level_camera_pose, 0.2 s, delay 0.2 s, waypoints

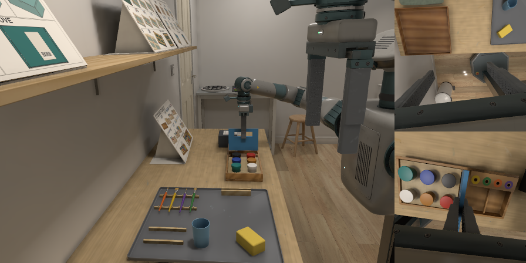R 216 478 1435, 1 100 -1, 12 1 99, 8. L 206 150 464, 0 100 0, 2 0 100, 128. Base. Camera 627, -1 30 95, 100 4 0
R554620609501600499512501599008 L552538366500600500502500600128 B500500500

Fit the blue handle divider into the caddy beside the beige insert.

R554625610501600500512500599000
